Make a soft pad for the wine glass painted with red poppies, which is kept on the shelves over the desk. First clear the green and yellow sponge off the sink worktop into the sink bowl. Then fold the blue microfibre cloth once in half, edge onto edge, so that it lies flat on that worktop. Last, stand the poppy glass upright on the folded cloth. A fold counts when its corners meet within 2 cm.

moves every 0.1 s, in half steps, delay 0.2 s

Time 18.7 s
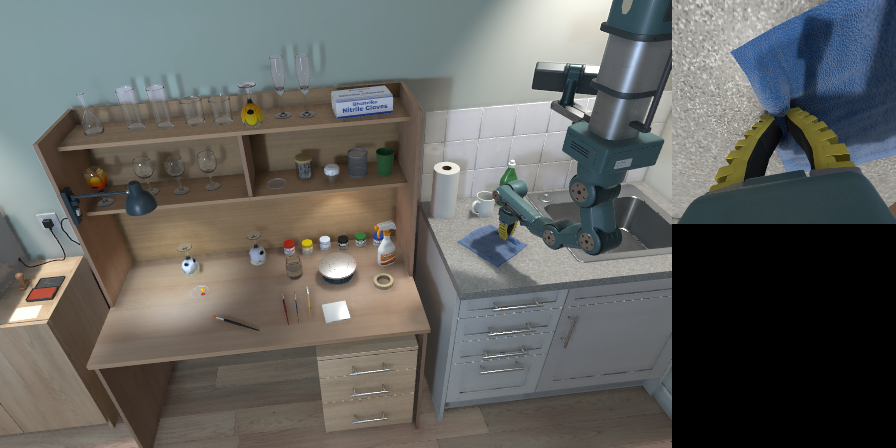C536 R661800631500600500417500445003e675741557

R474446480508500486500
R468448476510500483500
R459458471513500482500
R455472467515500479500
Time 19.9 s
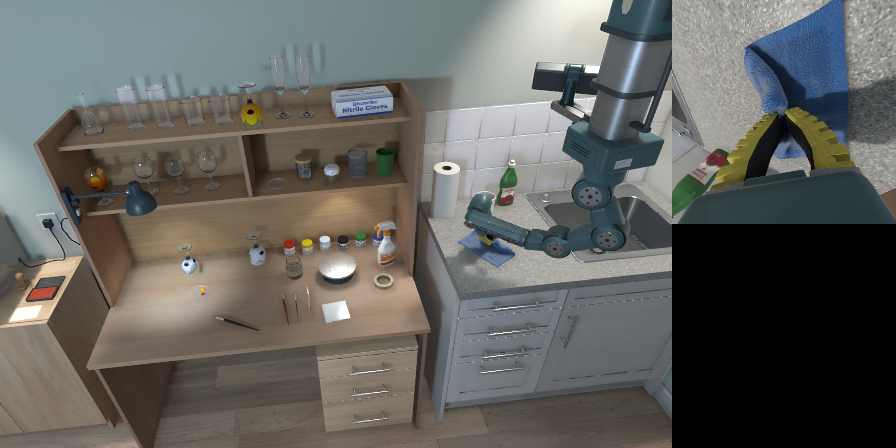C536 R638791614537590524425544450002e670742548

R478506482
hold
hold
hold
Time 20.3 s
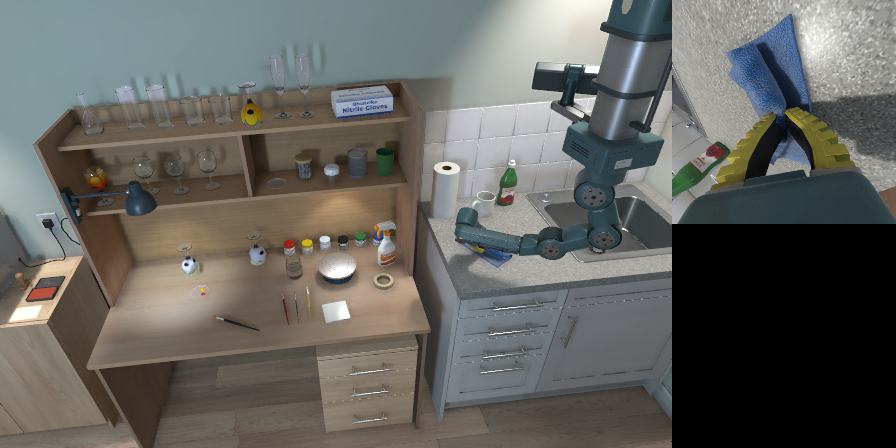C536 R630794608543585530430553452002e665743548

hold
hold
R500500500500500500526
hold
hold
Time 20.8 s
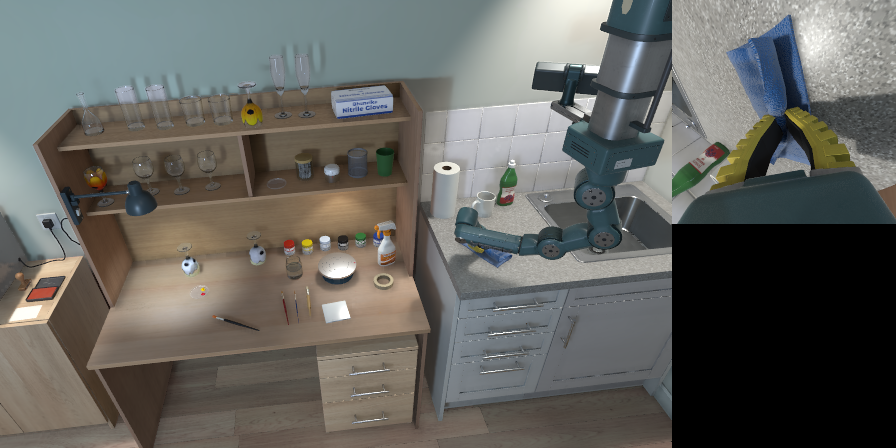C536 R630794608543585529430552452002e665743548

hold
hold
hold
hold
